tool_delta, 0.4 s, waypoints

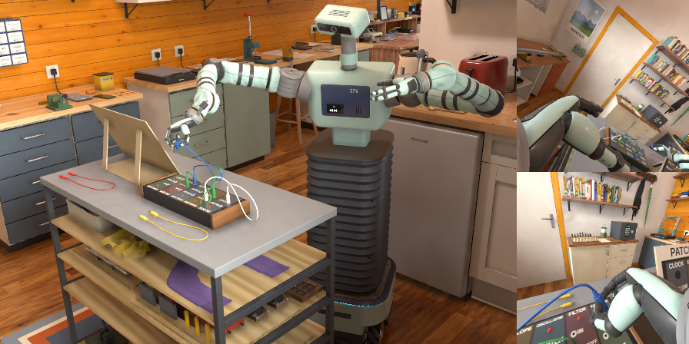R -293 569 1763, 0 75 -66, -100 -1 -1, 2, tips 15 28 90, 15 47 92, 6 38 53. L 341 368 1639, -91 18 38, 36 -13 92, 81, tips 13 10 103, 18 -89 104, 3 -89 105. Base. Camera 748, -1 35 94, 100 4 0

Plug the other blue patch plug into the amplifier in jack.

R469539545499529502498t502516492i503485491m500500500 L500500500 B500500500
